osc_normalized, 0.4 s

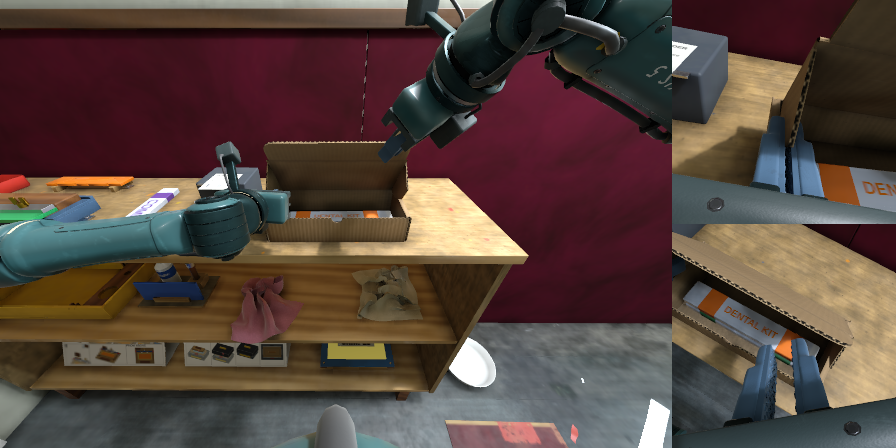R 466 -86 197, 64 28 -72, 61 -75 26, 14. L 538 132 83, 96 -4 -29, -5 -100 -4, 2. Base. Head 0 34. Camera 117 0 297, 83 0 -56, 0 -100 0

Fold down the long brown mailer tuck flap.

[0.170, 0.214, 0.156, -0.185, 0.050, 0.388, 0.74, 0.000, 0.000, 0.000, 0.000, 0.000, 0.000, 1.00, 0.000, 0.000, 0.000, 0.000, 0.000]
